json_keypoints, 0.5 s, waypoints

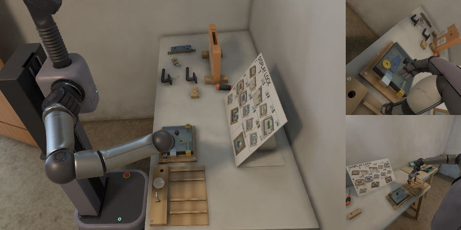R 414 -198 933, 0 0 -100, 7 100 0, 55, tips 13 5 105, 20 74 105, 6 73 106, -8 34 56. Base. Camera 525 -853 1778, -8 71 -70, 100 2 -9
{"arm": {"points": [413.8, -197.5, 1052.7, 411.8, -235.1, 932.6, 416.8, -159.9, 932.7], "thumb": [12.8, 5.3, 104.8], "index": [20.1, 73.5, 105.3], "middle": [5.5, 73.0, 105.6], "ring": [-8.3, 33.5, 55.5]}, "base": [0.0, 0.0, 0.000]}

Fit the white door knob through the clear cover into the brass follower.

{"arm": {"points": [377.4, -287.1, 1028.6, 376.9, -325.0, 908.6, 376.8, -249.5, 908.5], "thumb": [12.8, 5.2, 104.8], "index": [20.1, 73.9, 105.3], "middle": [5.5, 73.2, 105.6], "ring": [-8.3, 33.5, 55.6]}}
